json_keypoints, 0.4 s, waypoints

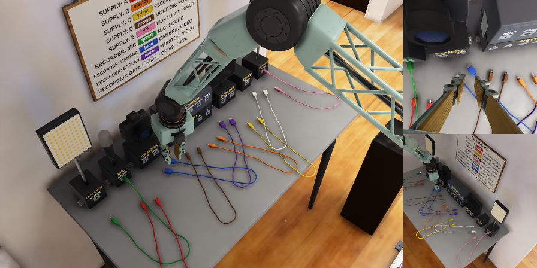R 942 189 78, 18 -4 -98, -29 -96 -2, 28. Base. Camera 211 726 1168, 49 -46 -74, -72 -69 -4
{"arm": {"points": [920.3, 194.1, 196.4, 948.7, 212.4, 78.8, 934.8, 166.6, 78.0]}, "base": [0.0, 0.0, 0.000]}

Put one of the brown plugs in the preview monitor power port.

{"arm": {"points": [897.7, 82.7, 187.6, 927.2, 93.8, 69.4, 904.6, 51.7, 69.4]}}
